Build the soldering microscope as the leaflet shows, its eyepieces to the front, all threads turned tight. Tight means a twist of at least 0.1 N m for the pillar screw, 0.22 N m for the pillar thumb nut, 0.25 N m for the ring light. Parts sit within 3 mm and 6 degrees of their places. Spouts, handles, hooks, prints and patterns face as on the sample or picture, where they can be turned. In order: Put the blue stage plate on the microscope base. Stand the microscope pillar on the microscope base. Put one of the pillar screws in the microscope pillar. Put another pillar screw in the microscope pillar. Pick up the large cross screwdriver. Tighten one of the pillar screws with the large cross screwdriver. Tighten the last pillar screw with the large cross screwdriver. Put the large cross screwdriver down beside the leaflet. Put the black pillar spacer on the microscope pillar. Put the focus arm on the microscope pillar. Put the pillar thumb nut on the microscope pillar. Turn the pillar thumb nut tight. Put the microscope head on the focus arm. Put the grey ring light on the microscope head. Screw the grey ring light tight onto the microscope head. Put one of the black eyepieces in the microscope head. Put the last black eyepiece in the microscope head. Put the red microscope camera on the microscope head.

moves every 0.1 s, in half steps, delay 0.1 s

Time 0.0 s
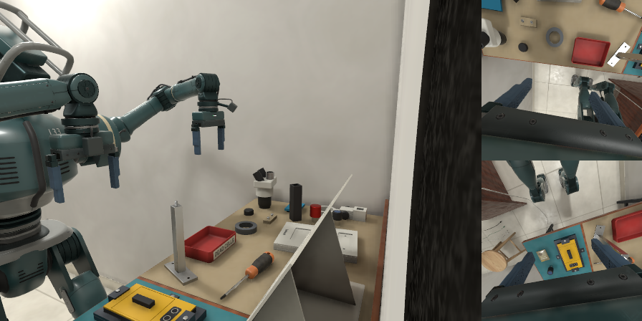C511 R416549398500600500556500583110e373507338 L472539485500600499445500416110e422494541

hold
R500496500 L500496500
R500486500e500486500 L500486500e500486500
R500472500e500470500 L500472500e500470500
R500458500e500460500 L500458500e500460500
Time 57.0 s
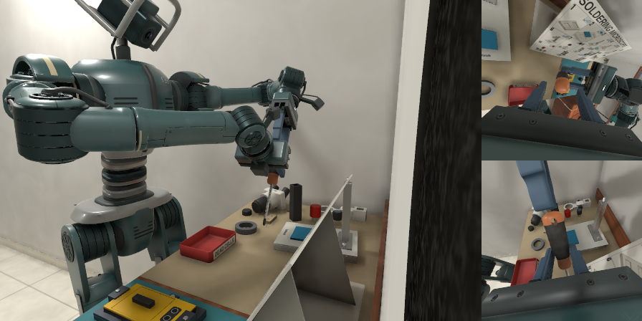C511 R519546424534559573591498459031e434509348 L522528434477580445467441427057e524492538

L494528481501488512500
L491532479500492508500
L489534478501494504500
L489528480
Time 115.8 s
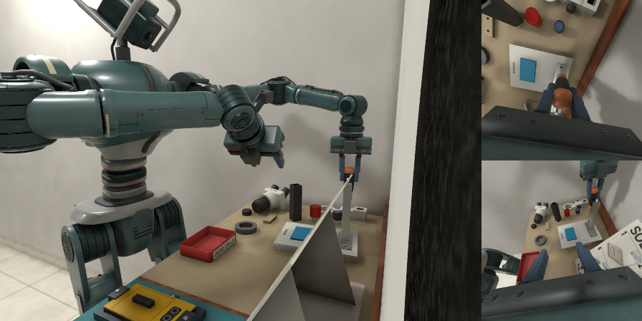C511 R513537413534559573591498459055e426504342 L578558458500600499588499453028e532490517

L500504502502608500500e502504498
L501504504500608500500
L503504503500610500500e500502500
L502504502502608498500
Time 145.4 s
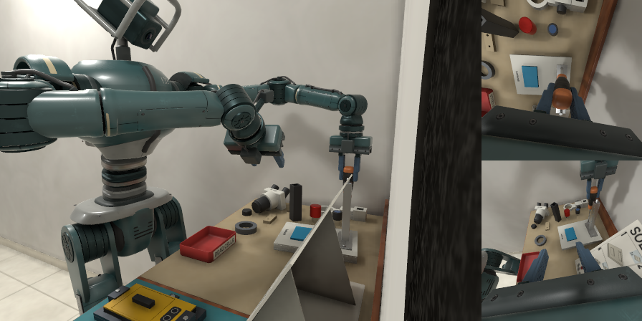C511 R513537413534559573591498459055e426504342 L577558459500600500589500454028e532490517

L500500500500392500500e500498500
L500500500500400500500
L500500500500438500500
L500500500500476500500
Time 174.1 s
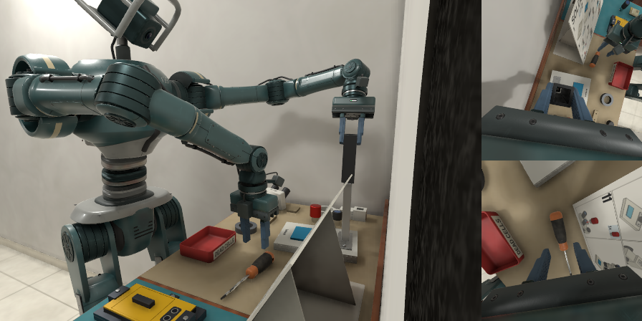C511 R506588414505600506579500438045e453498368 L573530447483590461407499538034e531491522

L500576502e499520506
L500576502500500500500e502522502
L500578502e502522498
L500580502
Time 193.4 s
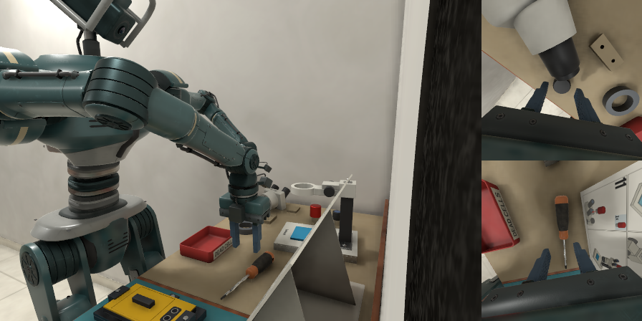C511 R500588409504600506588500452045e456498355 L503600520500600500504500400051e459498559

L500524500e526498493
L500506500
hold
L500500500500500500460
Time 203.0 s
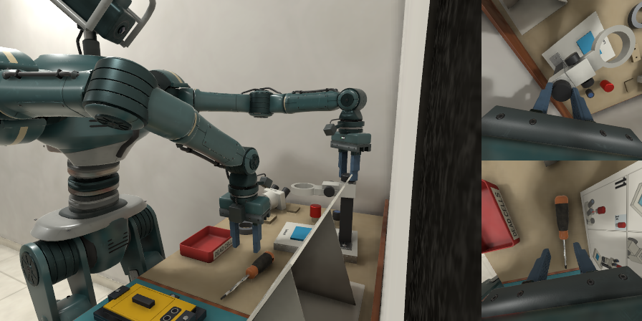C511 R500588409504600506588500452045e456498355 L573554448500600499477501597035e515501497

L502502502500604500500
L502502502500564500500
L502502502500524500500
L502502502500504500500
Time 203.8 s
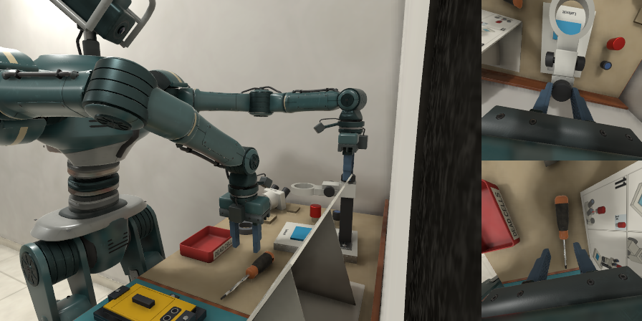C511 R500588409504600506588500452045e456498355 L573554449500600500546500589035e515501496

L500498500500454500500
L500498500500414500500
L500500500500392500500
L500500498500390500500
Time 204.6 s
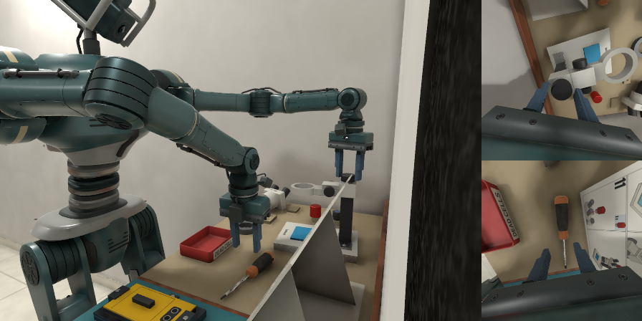C511 R500588409504600506588500452045e456498355 L573554449500600499430500572048e515501496

L500500500502388500500e500498498
L500498500500390500500
L500498500500388500500
L500502500500390500500
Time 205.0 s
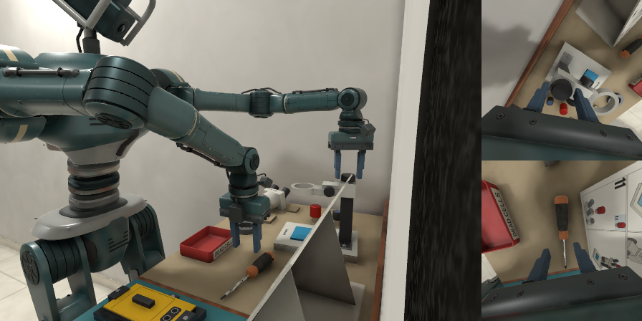C511 R500588409504600506588500452045e456498355 L573554449500600500400500498048e515501496

L500500500500390500500e502496500
L500500500500390500500
L500498500500388500500
L500500500500388500500
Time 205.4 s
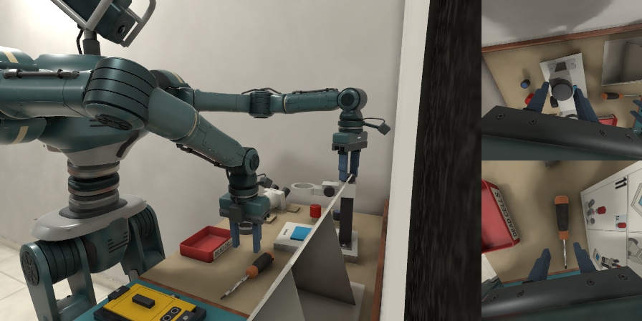C511 R500588409504600506588500452045e456498355 L573554449500600500432500426048e515502496

L500500500500388500500
L500500500500390500500e500500500
L500502500500390500500
L500500500500388500500
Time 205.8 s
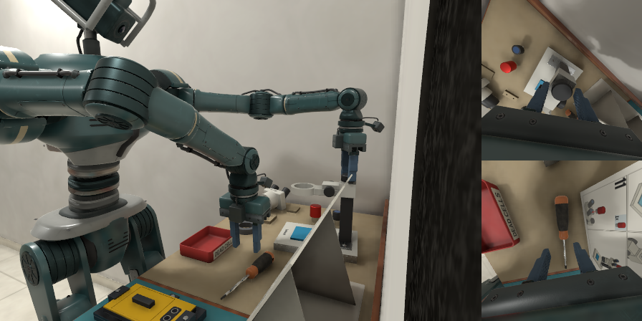C511 R500588409504600506588500452045e456498355 L573554448500600500508500400048e515503496

L500500500500388500500
L500500500500390500500e500496502
L500500500500390500500
L500498500500390500500
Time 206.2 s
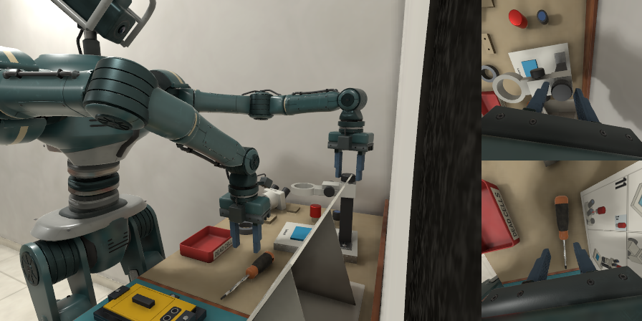C511 R500588409504600506588500452045e456498355 L573554449500600500579500438048e515503496

L500500500500390500500
L500502500500390500500
L500502500500388500500
L500500500500394500500e500500500
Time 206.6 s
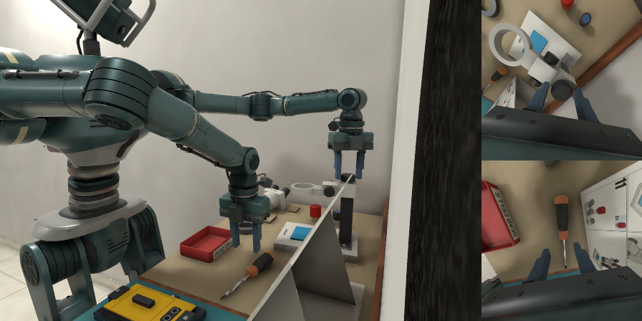C511 R500588409504600506588500452045e456498355 L573554449500600499597500524048e515504496

L500500500500432500500
hold
hold
L500500500500500500460
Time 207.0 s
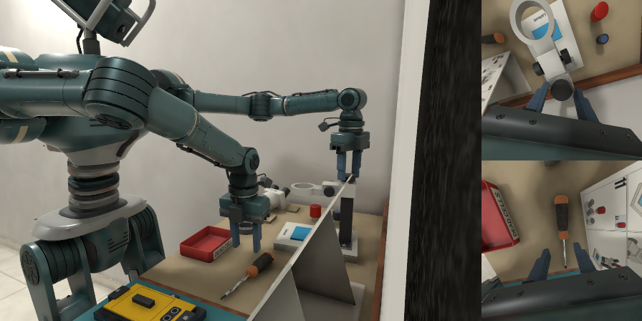C511 R500588409504600506588500452045e456498355 L573554449500600499586500552048e515504496

L500500500500500500460
L500500500500500500460
L500500500500500500462
L500500500500508500500
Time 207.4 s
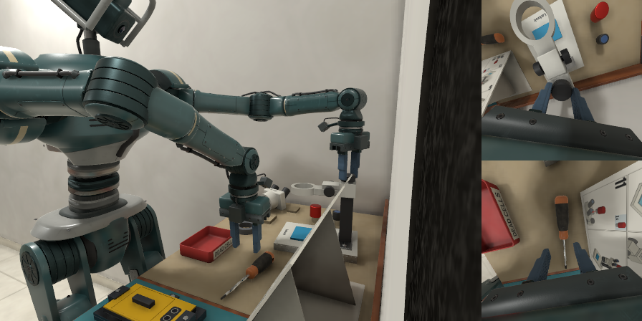C511 R500588409504600506588500452045e456498355 L573554449500600499586500552037e515504496

L500500500500546500500
L500500500500586500500
L500500500500606500500
L500500500500612500500e500490502
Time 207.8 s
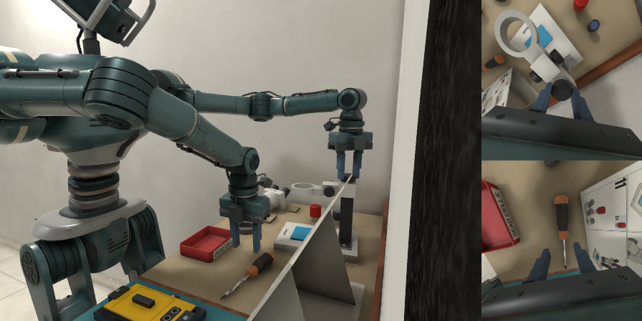C511 R500588409504600506588500452045e456498355 L573554449500600500599500512036e515504496

L500500500500610500500
L500500500500612500500
L500500500500612500500
L500500500500610500500
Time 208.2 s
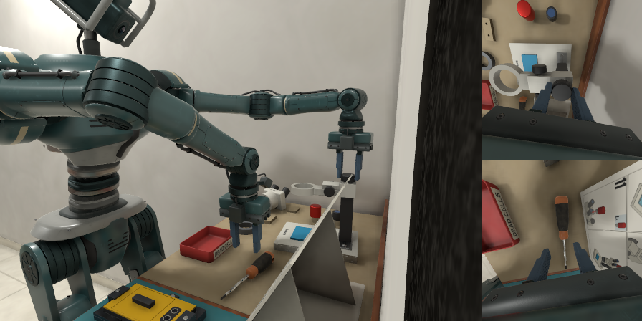C511 R500588409504600506588500452045e456498355 L573554448500600500577500436036e515503496

L500500500500612500500
L500500500500610500500e500490502
L500500500500612500500
L500500502500612500500
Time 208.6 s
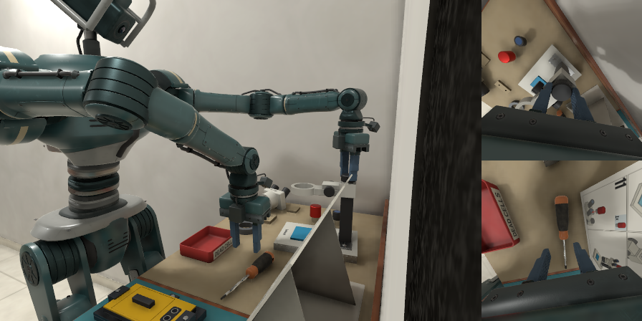C511 R500588409504600506588500452045e456498355 L573554448500600500506500400036e515502496

L500500502500612502500
L500500502500612502500
L500500500498612500500
L500500502498612500500e502492502
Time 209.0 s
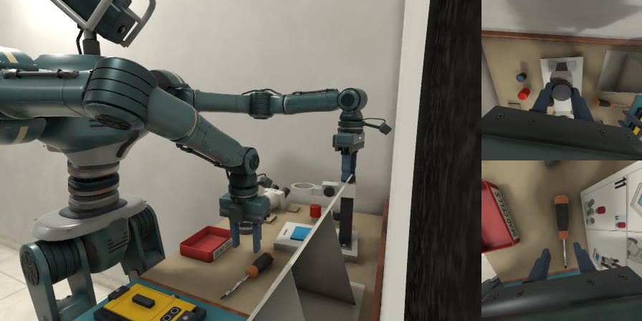C511 R500588409504600506588500452045e456498355 L573554448500600500431500428036e515502496

L500500502500610500500
L500500502500610500500
L500500502500612502500
L500500502500610502500
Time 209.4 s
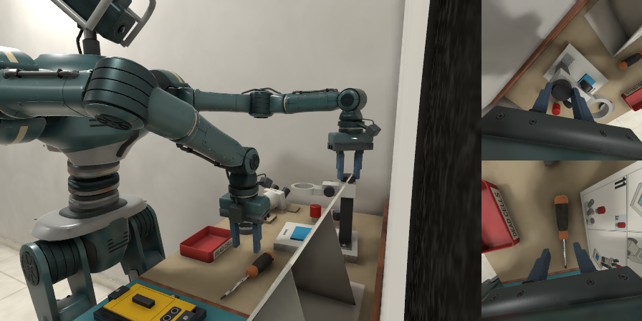C511 R500588409504600506588500452045e456498355 L573554448500600500400500501036e515502496

L500500502500610502500
L500500502500612502500e500496498
L500500502500612502500
L500500502500610502500
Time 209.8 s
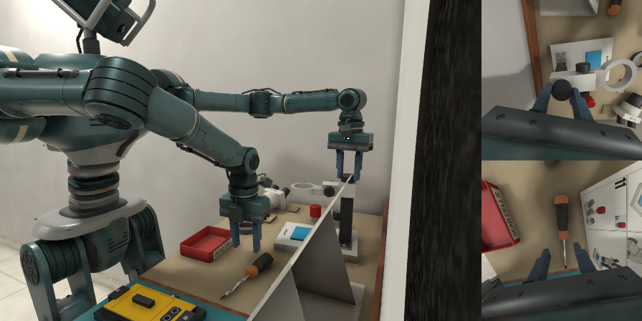C511 R500588409504600506588500452045e456498355 L573554448500600500432500573036e515502496

L500500502500612502500e500496498
L500500502500612500500
L500500502500612500500
L500500502500604500500
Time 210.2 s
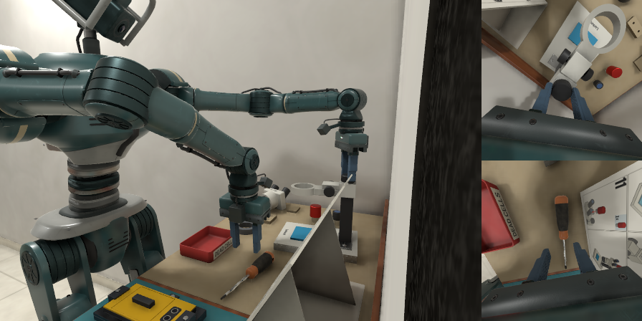C511 R500588409504600506588500452045e456498355 L573554448500600499507501600036e515501496

L500500502500566500500
L500500502500524500500
hold
hold
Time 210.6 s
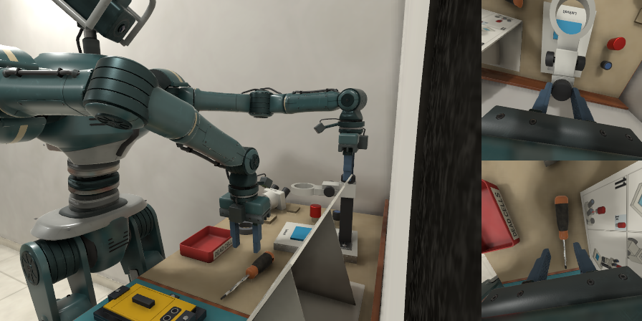C511 R500588409504600506588500452045e456498355 L573554448500600499545501589036e515501496

L500500502500500500511
hold
L500500500
hold
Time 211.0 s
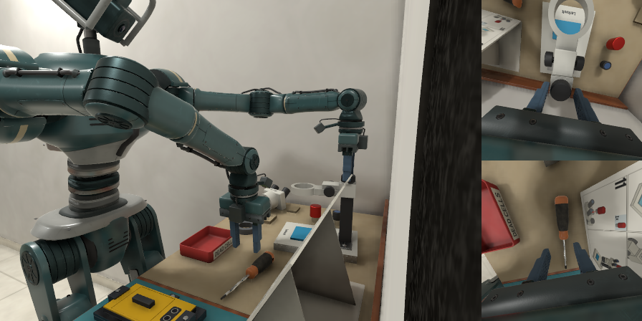C511 R500588409504600506588500452045e456498355 L573554449500600500546500589047e515501496

L500500498500492500500
L500500498500454500500e502496498
L500500500500414500500
L500498500500392500500
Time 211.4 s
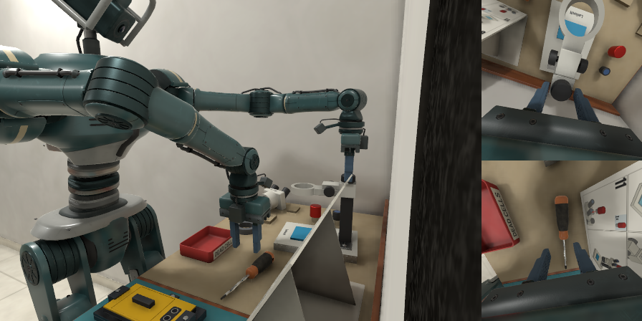C511 R500588409504600506588500452045e456498355 L573554449500600500525500597047e515501496

L500500500500388500500e500500500
L500500500502388500500
L500500500502390500500
L500500500500390500500e500502500
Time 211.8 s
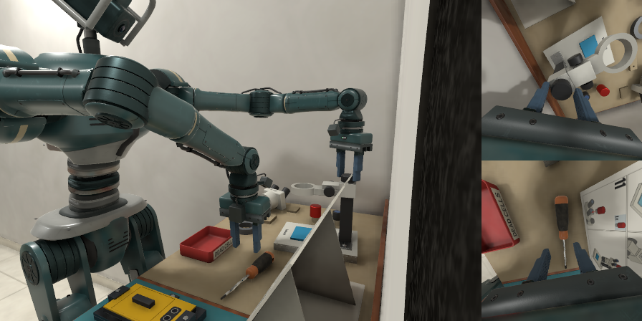C511 R500588409504600506588500452045e456498355 L573554449500600500446500584047e515501496

L500500500500388500500
L500500500500388500500
L500500500500390500500e500496502
L500500500500390500500
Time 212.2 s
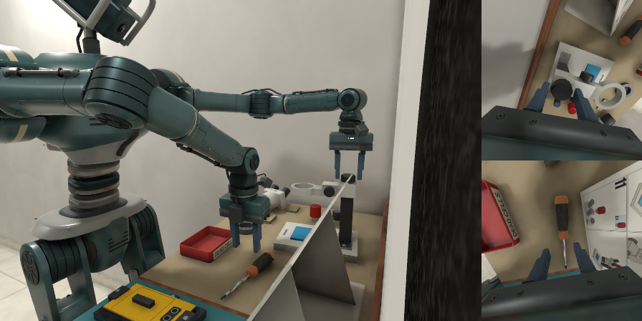C511 R500588409504600506588500452045e456498355 L573554449500600500402500519047e515502496

L500500500500388500500
L498500500500388500500
L500500500500390500500
L500500500500390500500
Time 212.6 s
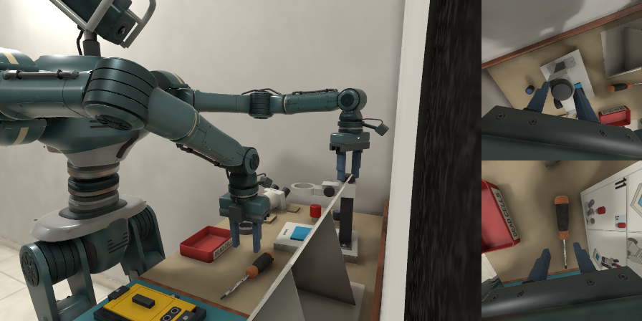C511 R500588409504600506588500452045e456498355 L573554449500600500419500441047e515502496

L500500498500388500500e500500498
L500500500500388500500
L500500500500388500500
L500502502500390502500e500498500
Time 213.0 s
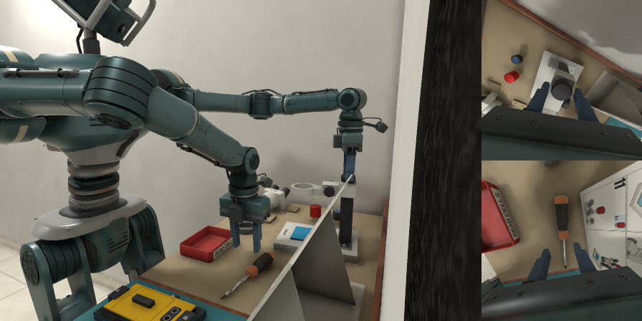C511 R500588409504600506588500452045e456498355 L573554449500600500488500401047e515503496

L500500500500388500500
L500498500500388500500
L500500500500390500500
L500502500502390500500
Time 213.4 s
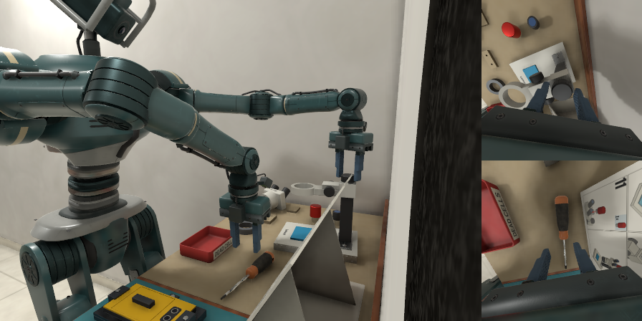C511 R500588409504600506588500452045e456498355 L573554449500600499564500423047e515503496

L500500500500388500500e500502500
L500500500500390500500
L500500500500390500500
L500500500500388500500e500502500
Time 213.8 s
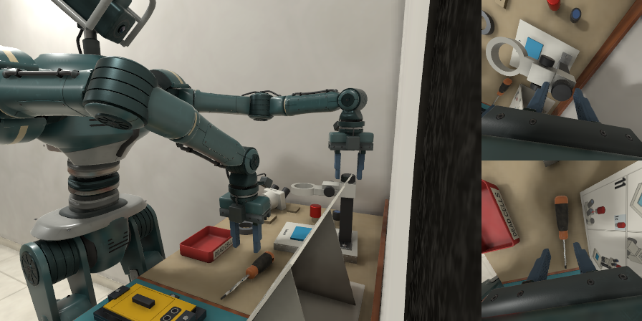C511 R500588409504600506588500452045e456498355 L573554449500600500600500495047e515504496

L500500500500398500500
L500500500500436500500
L500500500500474500500
hold
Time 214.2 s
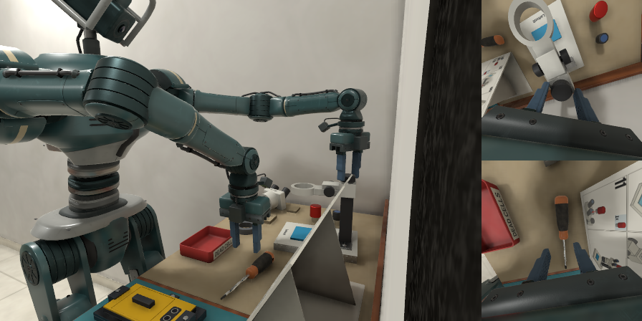C511 R500588409504600506588500452045e456498355 L573554449500600499586501551047e515504496

L500500500500500500460
L500500500500502500460
L500500500500500500460
L500500500500500500490
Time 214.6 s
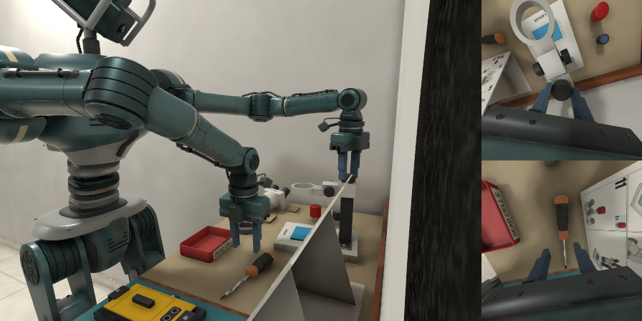C511 R500588409504600506588500452045e456498355 L573554449500600499586501552037e515504496

L500500500500508500490
L500500500500546500490
L500500500500586500500e500490502
L500500500500606500500
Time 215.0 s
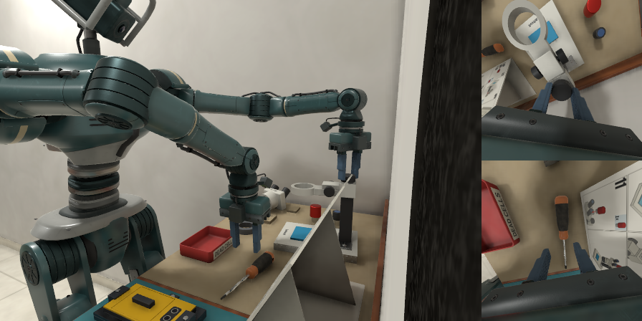C511 R500588409504600506588500452045e456498355 L573554449500600499595501531036e515504496

L500500500500610500500
L500500500500612500500
L500500500500612500500
L500500500500612500500
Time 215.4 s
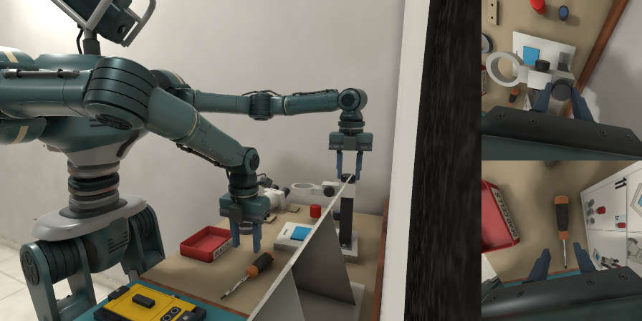C511 R500588409504600506588500452045e456498355 L573554449500600500588500453036e515503496

L500500500498610500500e500496502
L500500500498610500500
L500500500498612500500
L500500500498612500500
